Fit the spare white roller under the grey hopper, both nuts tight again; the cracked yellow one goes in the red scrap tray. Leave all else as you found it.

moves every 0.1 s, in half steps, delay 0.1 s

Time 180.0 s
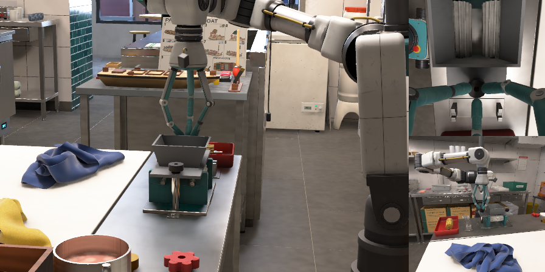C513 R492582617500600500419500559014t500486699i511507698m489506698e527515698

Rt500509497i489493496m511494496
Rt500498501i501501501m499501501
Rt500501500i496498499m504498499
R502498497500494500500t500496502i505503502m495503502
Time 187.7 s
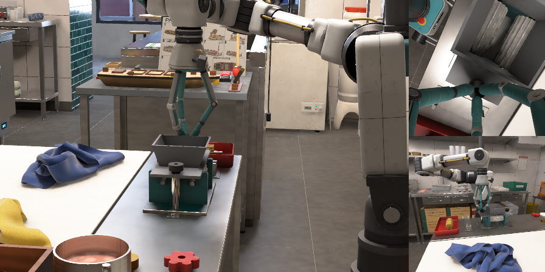C513 R492583617500600500400500505009t500488699i509505699m491505699e526520698

R501498498502354501500
R501498498500396500500
R501498498500442500500
hold
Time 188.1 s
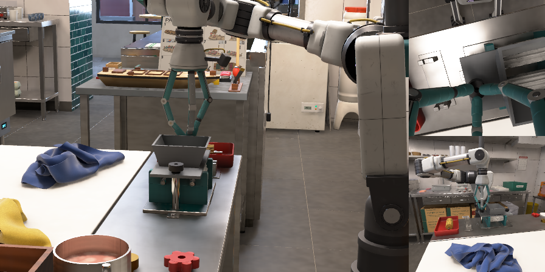C513 R492583617500600500429500430009t500488699i509505699m491505699e525523698

hold
R502498497
hold
R502504497
R502514497
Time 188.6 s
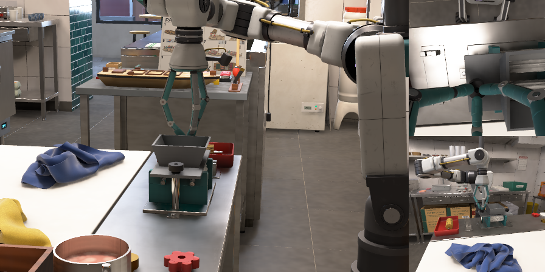C513 R492583617500600500435500424009t500488699i509505699m491505699e525523698

R502520497
R502518497
R501516498501528498500
R501516498501574498500
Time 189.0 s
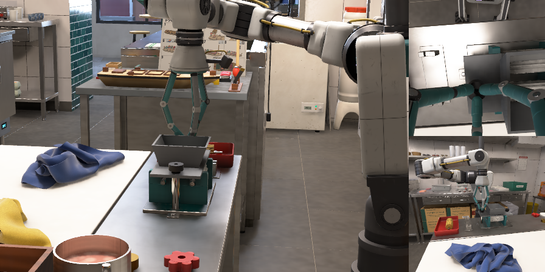C513 R492584617499600500435499424009t500488699i509505698m491505699e525524698

R501516498501620498500e503494502
R501516498500644500500e508490507
R501516498500654500500e508490507
R501516498500656500500e508492507
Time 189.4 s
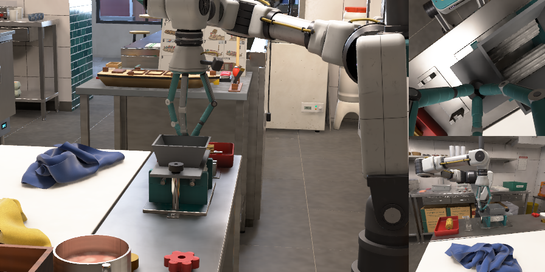C513 R492584617500600500402500478009t500489698i509505698m491506698e525522698

R501516498500656500500e508490507
R501516498500656500500e508492507
R501516498500656500500e508492507
R501516498500658500500e508492507
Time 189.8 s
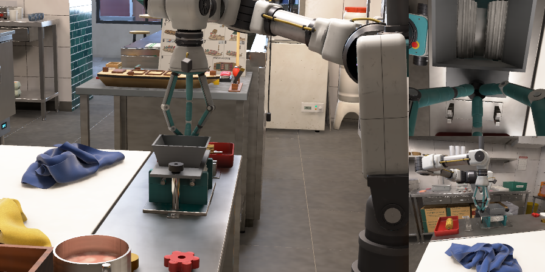C513 R492584617500600500422500562009t500489698i509506698m491506698e526519698

R501516498500658500500e509484505
R501514498500658500500
R501514498500656500500
R501514498500656500500
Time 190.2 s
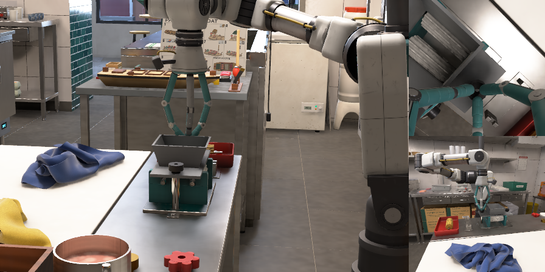C513 R492584617500600500501500600009t500489698i509506698m491506698e527515698

R501514498500656500500e508482502
R501514498500656500500
R501514498501656498500
R501514498501656498500
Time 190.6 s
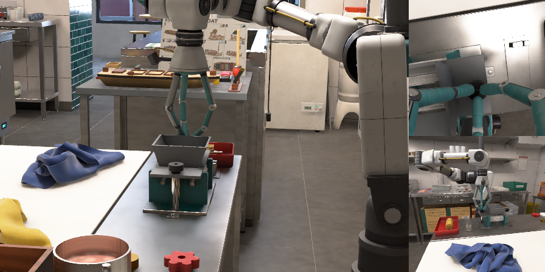C513 R492584617499600500578501562009t500489698i509506698m492506698e528511698

R501514498500658500500e507482499
R501514498500658500500e508478498
R503514499500656500500e510476499
R501514498498656499500e510478499
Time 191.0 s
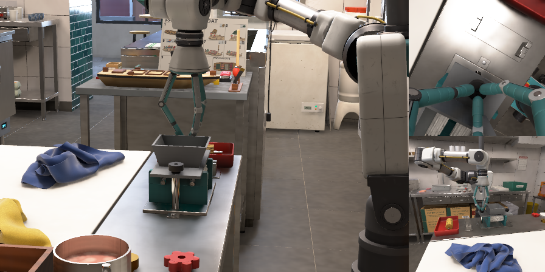C513 R492584617499600500597501477009t500489698i510505698m492506698e529507697

R501514498498656499500e510478499
R501514498498658499500e509476496
R501514498500656500500e509474496
R501514498501656498500e509474496
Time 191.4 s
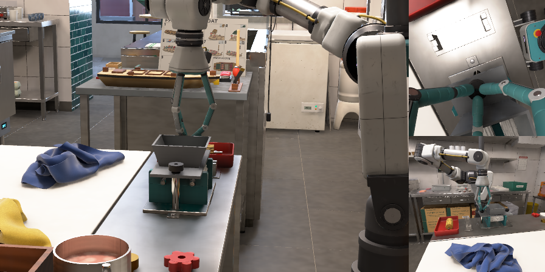C513 R492584617499600500543500410009t500489698i510505698m492506698e531502696

R503514499499630497500e509478496
R503514499498582499500e505492498
R503506499500538500500
R504494497500512500500
